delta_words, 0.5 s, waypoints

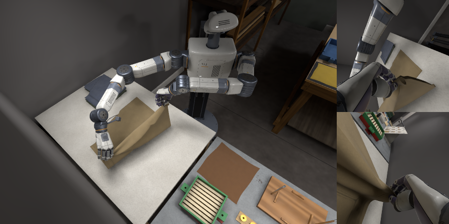R -349 927 414, -26 89 -38, 59 -17 -79, 1, tips 18 46 120, 25 62 126, 4 61 125, -12 56 122, -28 57 109. L -41 822 686, -22 94 -26, 67 -5 -74, 0, tips 18 -46 122, 22 -60 127, 4 -55 125, -13 -50 122, -28 -52 109. Base. Camera 1061, -1 80 61, 100 2 0

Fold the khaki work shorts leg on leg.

R right 10 near 8 cw 1 close 1t502524486i496478491m501489495r499501500l500500500 L right 12 near 10t498490496i499515495m500503498r500500500l500500500 B490486502
